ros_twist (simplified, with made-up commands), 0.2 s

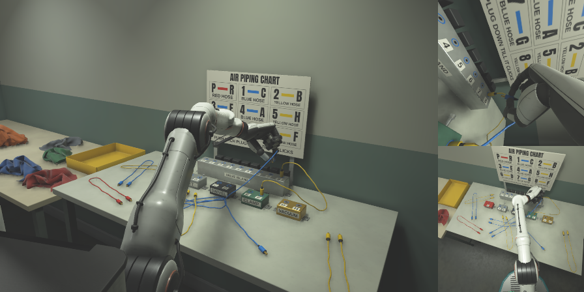R 894 -185 163, 0 -68 -73, 93 -28 26, 0, tips 26 52 155, 28 79 156, 9 65 88, -14 61 79, -31 60 72. Base. Camera -350 -231 596, 93 21 -30, 23 -97 1

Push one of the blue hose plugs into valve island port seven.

twist: {linear: {x: 0.119, y: 0.027, z: -0.003}, angular: {x: -0.77, y: 0.61, z: 0.91}}
gripper: {position: 0.000}
thumb: {thumb_x: 0.000, thumb_y: 0.000, thumb_z: 0.000}
index: {index_x: 0.000, index_y: 0.000, index_z: 0.000}
middle: {middle_x: 0.000, middle_y: 0.000, middle_z: 0.000}
ring: {ring_x: 0.000, ring_y: 0.000, ring_z: 0.000}
little: {little_x: 0.000, little_y: 0.000, little_z: 0.000}
cmd_vel: {linear: {x: 0.000, y: 0.000}, angular: {z: 0.00}}
